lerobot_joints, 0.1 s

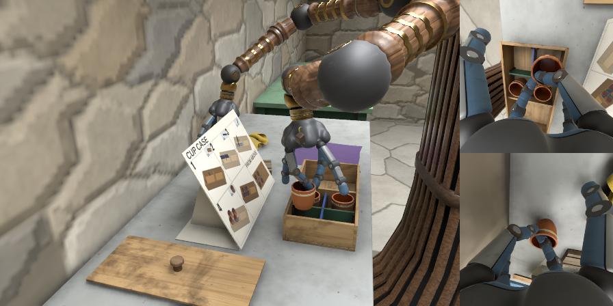R joints 50 84 -119 91 86 -45 -101, 727 -279 57, 16 22 -96, -80 61 0, 0, tips 0 -7 179, 116 0 177, -1 9 180, -116 0 177. L joints 61 80 -117 139 71 -94 -57, 365 266 147, -18 21 -96, 77 64 0, 0, tips 0 9 178, 117 0 176, 0 -8 178, -117 0 176. Torso joints 427. Base. Camera 420 1217 624, 16 -91 -38, -99 -16 -3
{"right_j1.pos": 50.4, "right_j2.pos": 83.8, "right_j3.pos": -119.2, "right_j4.pos": 90.6, "right_j5.pos": 86.0, "right_j6.pos": -45.5, "right_j7.pos": -101.1, "right_grip.pos": 0, "right_thumb_x.pos": 0.0, "right_thumb_y.pos": -7.2, "right_thumb_z.pos": 178.7, "right_index_x.pos": 115.8, "right_index_y.pos": 0.1, "right_index_z.pos": 177.2, "right_middle_x.pos": -0.6, "right_middle_y.pos": 9.4, "right_middle_z.pos": 179.5, "right_ring_x.pos": -115.7, "right_ring_y.pos": -0.1, "right_ring_z.pos": 176.9, "left_j1.pos": 60.6, "left_j2.pos": 79.7, "left_j3.pos": -117.4, "left_j4.pos": 138.9, "left_j5.pos": 70.9, "left_j6.pos": -94.1, "left_j7.pos": -57.2, "left_grip.pos": 0, "left_thumb_x.pos": 0.0, "left_thumb_y.pos": 8.7, "left_thumb_z.pos": 177.7, "left_index_x.pos": 116.6, "left_index_y.pos": 0.0, "left_index_z.pos": 176.1, "left_middle_x.pos": -0.2, "left_middle_y.pos": -7.9, "left_middle_z.pos": 178.0, "left_ring_x.pos": -116.6, "left_ring_y.pos": 0.0, "left_ring_z.pos": 176.1, "t1.pos": 427.3, "forward.pos": 0.0, "left.pos": 0.0, "turn_left.pos": 0.0}

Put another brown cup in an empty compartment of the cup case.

{"right_j1.pos": 50.4, "right_j2.pos": 83.8, "right_j3.pos": -119.2, "right_j4.pos": 90.6, "right_j5.pos": 86.0, "right_j6.pos": -45.4, "right_j7.pos": -101.0, "right_grip.pos": 0, "right_thumb_x.pos": 0.0, "right_thumb_y.pos": 18.4, "right_thumb_z.pos": 161.0, "right_index_x.pos": 116.4, "right_index_y.pos": 0.1, "right_index_z.pos": 176.8, "right_middle_x.pos": -0.4, "right_middle_y.pos": -28.4, "right_middle_z.pos": 150.6, "right_ring_x.pos": -116.3, "right_ring_y.pos": -0.1, "right_ring_z.pos": 176.2, "left_j1.pos": 60.5, "left_j2.pos": 79.3, "left_j3.pos": -118.3, "left_j4.pos": 138.4, "left_j5.pos": 69.9, "left_j6.pos": -93.7, "left_j7.pos": -57.4, "left_grip.pos": 0, "left_thumb_x.pos": 0.0, "left_thumb_y.pos": -14.0, "left_thumb_z.pos": 161.4, "left_index_x.pos": 116.3, "left_index_y.pos": 0.0, "left_index_z.pos": 176.2, "left_middle_x.pos": -0.2, "left_middle_y.pos": 24.9, "left_middle_z.pos": 151.4, "left_ring_x.pos": -116.3, "left_ring_y.pos": 0.0, "left_ring_z.pos": 176.2, "t1.pos": 427.2, "forward.pos": 0.0, "left.pos": 0.0, "turn_left.pos": 0.0}
